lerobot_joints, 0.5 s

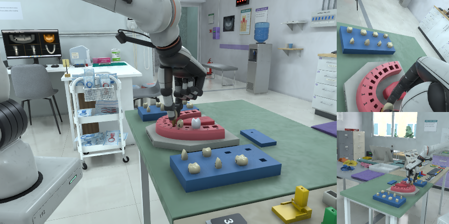R joints -4 -3 113 17 70 -98, 503 153 94, -4 -3 -100, 39 92 -4, 2, tips 21 49 176, 23 82 178, 9 64 89, -15 61 80, -31 59 72. Torso joints 355. Base. Camera 571 -543 301, -12 95 -28, 99 12 -2
{"j1.pos": -3.9, "j2.pos": -3.3, "j3.pos": 112.8, "j4.pos": 17.5, "j5.pos": 70.0, "j6.pos": -97.8, "grip.pos": 2, "thumb_x.pos": 21.5, "thumb_y.pos": 49.0, "thumb_z.pos": 176.2, "index_x.pos": 22.8, "index_y.pos": 81.7, "index_z.pos": 178.1, "middle_x.pos": 9.4, "middle_y.pos": 64.0, "middle_z.pos": 89.1, "ring_x.pos": -14.7, "ring_y.pos": 61.2, "ring_z.pos": 79.6, "little_x.pos": -30.9, "little_y.pos": 59.0, "little_z.pos": 72.4, "t1.pos": 354.8, "forward.pos": 0.0, "left.pos": 0.0, "turn_left.pos": 0.0}

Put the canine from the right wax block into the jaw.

{"j1.pos": -3.9, "j2.pos": -2.4, "j3.pos": 115.4, "j4.pos": 20.1, "j5.pos": 66.4, "j6.pos": -99.3, "grip.pos": 0, "thumb_x.pos": 23.5, "thumb_y.pos": 65.7, "thumb_z.pos": 170.8, "index_x.pos": 25.5, "index_y.pos": 64.7, "index_z.pos": 172.1, "middle_x.pos": 9.4, "middle_y.pos": 64.1, "middle_z.pos": 89.2, "ring_x.pos": -15.0, "ring_y.pos": 61.7, "ring_z.pos": 79.1, "little_x.pos": -30.2, "little_y.pos": 58.9, "little_z.pos": 72.5, "t1.pos": 354.9, "forward.pos": 0.0, "left.pos": 0.0, "turn_left.pos": 0.0}
